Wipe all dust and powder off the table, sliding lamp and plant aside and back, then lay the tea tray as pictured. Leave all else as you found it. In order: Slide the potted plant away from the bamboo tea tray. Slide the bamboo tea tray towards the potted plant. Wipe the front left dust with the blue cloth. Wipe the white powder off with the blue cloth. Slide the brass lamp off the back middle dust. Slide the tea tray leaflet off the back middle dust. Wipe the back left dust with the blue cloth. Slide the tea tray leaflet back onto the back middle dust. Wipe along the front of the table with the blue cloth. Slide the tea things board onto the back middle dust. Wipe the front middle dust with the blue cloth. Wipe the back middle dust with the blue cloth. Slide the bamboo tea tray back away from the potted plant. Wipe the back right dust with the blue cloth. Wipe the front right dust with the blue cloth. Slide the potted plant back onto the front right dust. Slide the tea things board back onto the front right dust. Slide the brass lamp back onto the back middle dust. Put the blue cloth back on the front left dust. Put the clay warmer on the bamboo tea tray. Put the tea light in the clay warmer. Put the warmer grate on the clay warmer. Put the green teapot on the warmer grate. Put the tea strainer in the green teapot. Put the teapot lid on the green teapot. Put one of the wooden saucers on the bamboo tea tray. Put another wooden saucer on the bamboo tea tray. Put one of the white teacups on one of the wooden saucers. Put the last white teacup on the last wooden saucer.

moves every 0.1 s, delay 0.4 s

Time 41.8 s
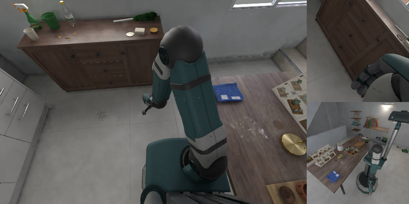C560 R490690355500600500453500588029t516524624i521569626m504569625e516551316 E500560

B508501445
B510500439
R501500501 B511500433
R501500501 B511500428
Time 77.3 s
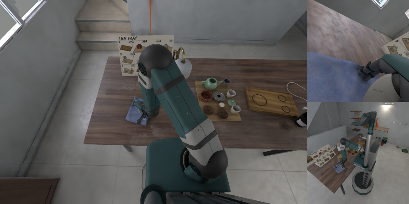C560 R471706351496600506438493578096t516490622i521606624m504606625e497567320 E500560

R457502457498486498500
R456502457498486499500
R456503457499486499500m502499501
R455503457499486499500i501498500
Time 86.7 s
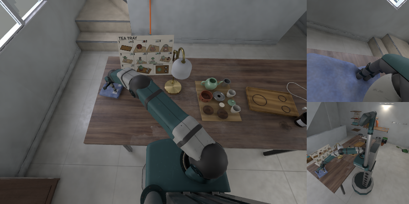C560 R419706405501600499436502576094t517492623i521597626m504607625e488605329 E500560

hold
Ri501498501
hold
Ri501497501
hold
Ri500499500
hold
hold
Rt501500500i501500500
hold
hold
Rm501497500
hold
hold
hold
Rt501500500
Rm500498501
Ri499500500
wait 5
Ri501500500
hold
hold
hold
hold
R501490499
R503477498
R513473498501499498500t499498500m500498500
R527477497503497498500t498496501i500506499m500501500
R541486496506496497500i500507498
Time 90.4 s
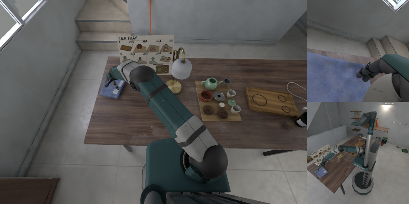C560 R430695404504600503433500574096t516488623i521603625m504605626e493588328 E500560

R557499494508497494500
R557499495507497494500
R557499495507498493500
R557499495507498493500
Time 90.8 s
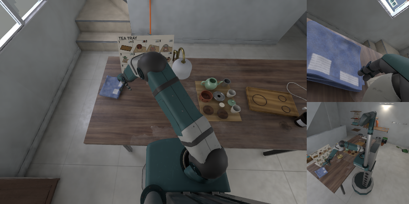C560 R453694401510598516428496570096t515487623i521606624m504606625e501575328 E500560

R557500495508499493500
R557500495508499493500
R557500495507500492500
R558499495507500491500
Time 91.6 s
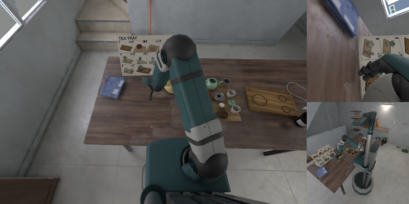C560 R500693397528588538424496565096t515488623i521606624m504607626e520564330 E500560

R531500497503501495500
R517500499501501497500
hold
hold
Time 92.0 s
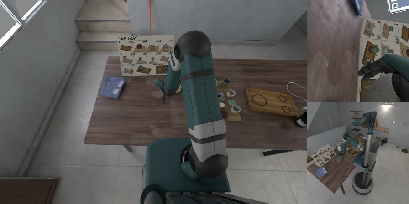C560 R520693395537582544425498566096t515488623i521606624m504607626e528563332 E500560

hold
R501500500
hold
hold
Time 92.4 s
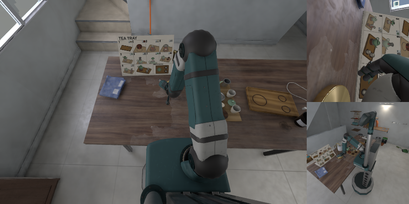C560 R526693395540580545426500567096t515488623i521606624m504607626e532563332 E500560

R501500500
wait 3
Rt500499500i500502500
Rt500494497i500508496m500504497
Rt500486492i500516490m500512492
Rt502481487i499517488m500516489
Rt500483487i500515488m500515489
Rt502489491i500510492m500512491
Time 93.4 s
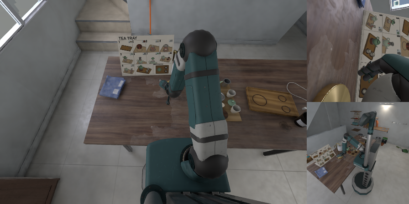C560 R526693395541579545426500567096t515485622i522608623m504607625e532563332 E500560

Rt499495495m500508493
Rt498498498m500505496
Rt498500499i500501499
R504503504500501500500
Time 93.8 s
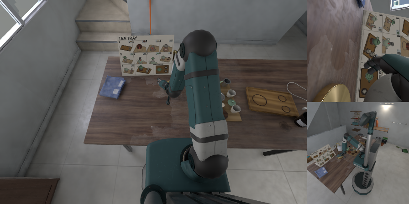C560 R526693395541579545426500567096t516465608i521627609m504626612e532563332 E500560

R513509512500503500500
R520514519500505500500
R524517522500505500500
R522518520500505500500
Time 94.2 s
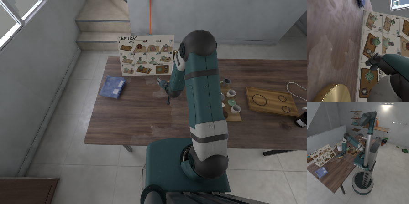C560 R526693395541579545426500567096t515464606i521630607m504630608e532563332 E500560

R516519515500504500500
R510519509
R507518505501501500500
R504514503
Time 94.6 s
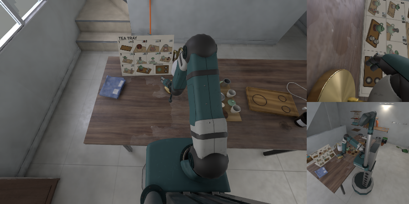C560 R535699402544579542430500572096t515464606i521630607m504630608e536569337 E500560

R502507501500500500500
R500501501
hold
Rt500507507i500487510m500488510
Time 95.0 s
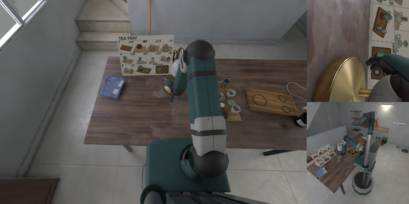C560 R539707406545579541433500574096t515464606i521630607m504630608e538578342 E500560

Rt500512510
Ri500487510m500488510
Rt501508506i500495504m500494504
Rt501498499i500500499m500494503
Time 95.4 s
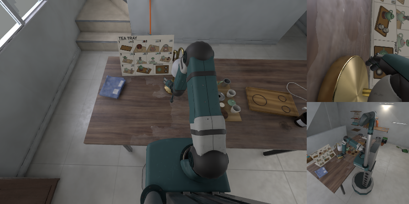C560 R539708406545579541433500574096t515465608i521627609m504628610e538578342 E500560

Rt501499498i500493503m500498500
hold
Rt500503501i500492504m500497501
Rt501504502i500491504m500495502
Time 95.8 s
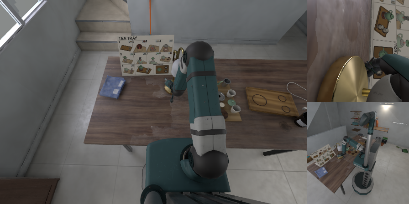C560 R539707406545579541433500574096t514473615i521619617m504616620e538578342 E500560

Rt501503502i500489505m500494503
Rt501504502m500494502
Rt501504502i499488505
Rt501504502i499487505m500493501
R496501498500499500500t501505502i499486506m500493502
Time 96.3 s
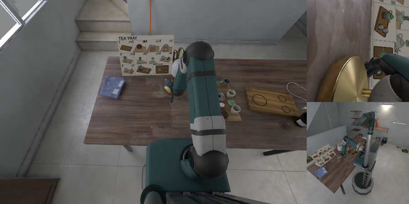C560 R539707406545579541433500574096t514475615i521617618m504615620e538578342 E500560

R488501493500497500500i500485506m500492502
R476501487500495500500t501506503i500484506
R467501482500493500500t501507503
R462501479500492500500t501509503i500483506m501492502
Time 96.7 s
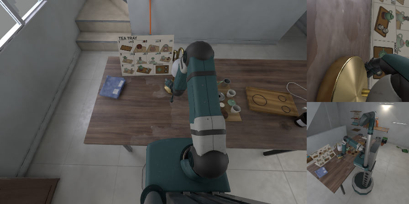C560 R538707406545579541432500574096t514476616i521617618m504615621e538578342 E500560

R460501479500491500500
R458502478500490500500t502511504i500483506m501492502
R457502477500490500500
R457501477500490500500t502512505i500481507m501490502
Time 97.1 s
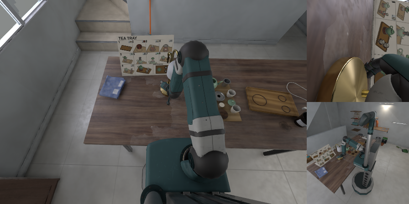C560 R526707400541579545426500567096t513475617i521616618m503614621e531577341 E500560

R458501477500490500500
R458502478500490500500t502514505i500480507
R457502477500490500500t502516505i500480506
R457502477499490500500t502517506i500479506
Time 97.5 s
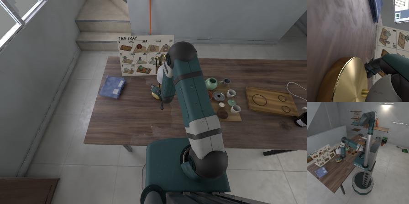C560 R511707392535579550418500558096t513476617i520616618m503614621e523576339 E500560

R458502477499490500500t503518506m501490501
R458502478500489500500t503519507i500478507m501489502
R457502477500489500500t503520507i500477507
R457502477500489500500t503521507m501489502
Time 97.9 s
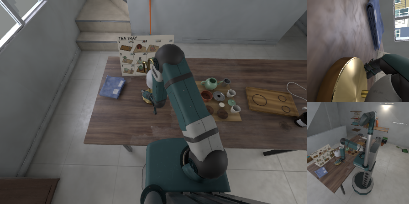C560 R491707382526579555410500543096t513475617i520615619m503613622e510576334 E500560

R457502477500490500500
R457502478500490500500
R457502478500490500500
R458502477500490500500
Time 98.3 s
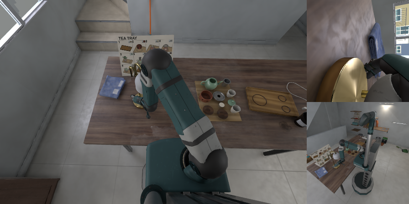C560 R474707374518579558404500529096t513475616i520614619m503612622e500576328 E500560

R458502477500490500500
R457502477500490500500
R457502477500491500500
R457502477499491500500
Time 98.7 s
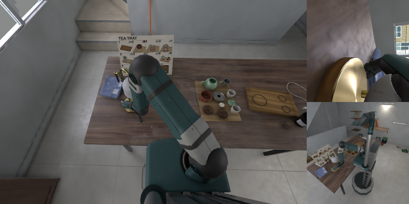C560 R457707365509579560401500515096t513475616i520614619m503612622e491576321 E500560

R458502477500491500500t503520507i500478506
R457502477500491500500
R457502477500492501500
R459502478500492501500
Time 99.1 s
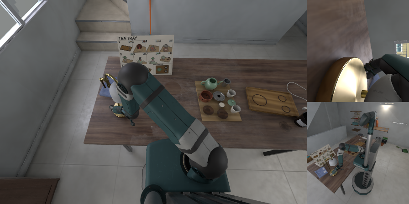C560 R442707357502579561400500503096t513475616i520614619m503612622e485577316 E500560

R462502480500493500500
R468502483500494500500
R476502486500496501500
R485502491
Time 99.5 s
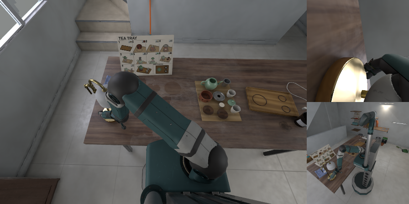C560 R422707348494579561401500489096t513474616i521613620m503612622e477579307 E500560

R492502495500499500500
hold
hold
R499502499
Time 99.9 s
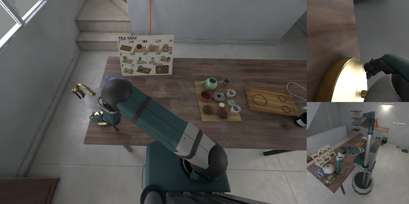C560 R412707343490579560401500483096t514474616i521613620m504612622e474581303 E500560

Rt502512505i500489504m500495501
Rt501500500i500500501m500499500
Rt500498499i500502499m500502499
Rt501496497i500503497m500504497
Rt502493493i501510491m501513490
Rt501490489i501515487m501517487
Rt500493490i501511491m501512490
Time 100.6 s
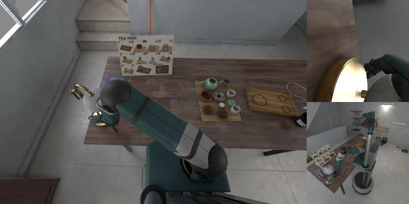C560 R412707342490579560402500483096t513473616i520617619m503613621e473581303 E500560

Rt501497496
Rt501500500
hold
R501494498500500500500
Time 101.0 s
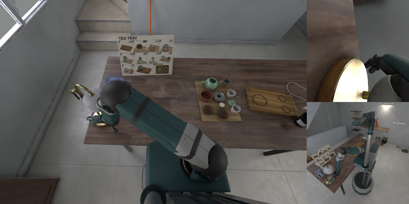C560 R412708342490579560402500483096t514463606i521629607m504629609e474581303 E500560

R501483494500499500500
R503475485500498500500
R506474474500496500500
R510475468499496500500
R516477469496499500500
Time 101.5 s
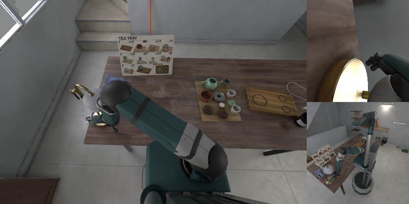C560 R412706341490579560402500482096t515463606i521630607m504630608e475578302 E500560

R523480481493504501500
R530485497490510501500
R533489509489515501500
R533491513488516501500
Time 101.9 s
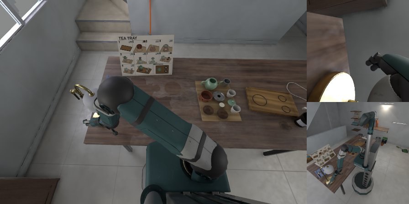C560 R415695330486580559402500478096t515463606i521630607m504630608e478567295 E500560

R533490513489516502500
R533490514489517502500
R533491514490517502500
R532491514490517502500
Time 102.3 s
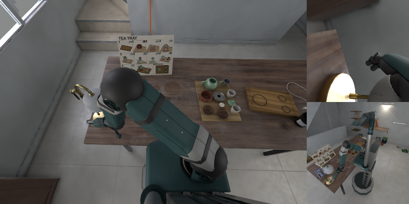C560 R428689329493587548400496494096t515463606i522630607m504630608e486558296 E500560

R532491513490517502500
R532491513491517502500
R532491514491517502500
R532492514491517502500
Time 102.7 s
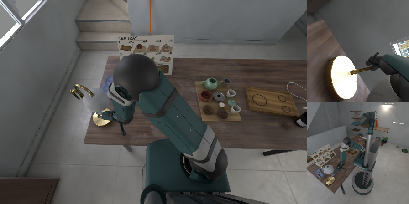C560 R441685333500594535402493519096t515463606i522630607m504630608e494552298 E500560

R531492513492517503500
R531492512492517503500
R531492512492518503500
R530492513492518503500
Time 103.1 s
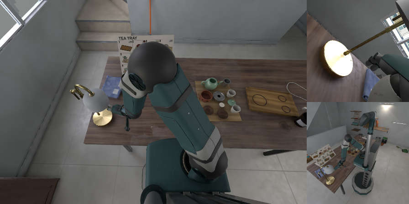C560 R453682337504597522409494541096t515463606i522630607m504630608e500548299 E500560

R529493512493517503500
R526493510494515502500
R519495507496510501500
R509498504
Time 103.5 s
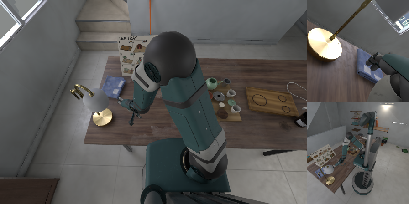C560 R467678342503600508425497566096t515463606i522630607m504630608e510543300 E500560

R503500502500501500500
hold
hold
B498500503
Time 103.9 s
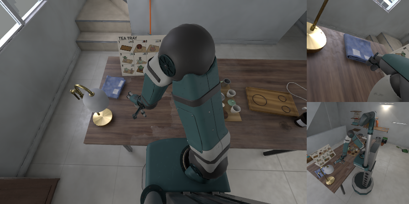C560 R476676345500600500439500579096t515463606i522630607m504630608e515541300 E500560

B494500511
B487500523
B481499536
B474499547
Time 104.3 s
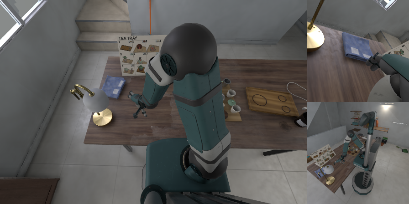C560 R476676345500600500439500579096t515463606i522630607m504630608e515541300 E500560

R499500499 B469498556
B464498564
B461497572
B458497576
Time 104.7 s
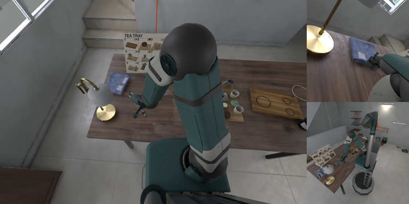C560 R476676345500600500439500579096t515463606i522630607m504630608e514541298 E500560

B456497578
B456497578
B457497578
B459497574
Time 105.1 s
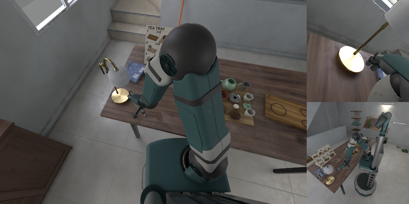C560 R476676345500600500439500579096t515463606i522630607m504630608e515541300 E500560

B462497569
B466498562
B471498551
B476499541
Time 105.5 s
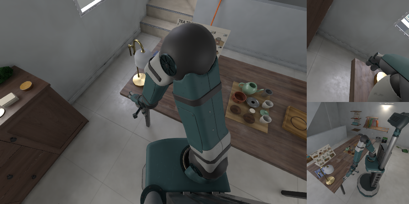C560 R476676345500600500439500579096t515463606i522630607m504630608e514541297 E500560

B483499530
R500500501 B490499518
R501500502
hold
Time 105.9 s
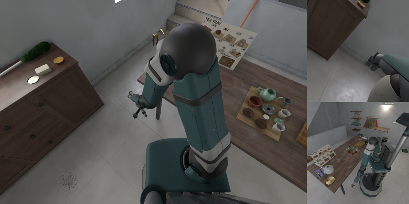C560 R476676345500600500439500579096t515463606i522630607m504630608e515541300 E500560

hold
hold
B500500500
B503500496
